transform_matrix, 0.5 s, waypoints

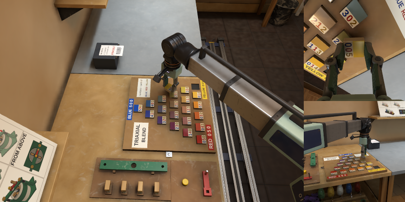R 536 -546 64, 0 0 -100, 80 -60 0, 35. Base. Camera 594 131 842, 2 -60 -80, -100 -4 0
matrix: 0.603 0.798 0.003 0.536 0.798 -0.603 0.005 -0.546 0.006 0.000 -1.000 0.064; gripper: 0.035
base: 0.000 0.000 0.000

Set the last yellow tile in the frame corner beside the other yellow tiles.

matrix: 0.042 0.999 0.000 0.421 0.999 -0.042 0.003 -0.586 0.003 0.000 -1.000 0.056; gripper: 0.026
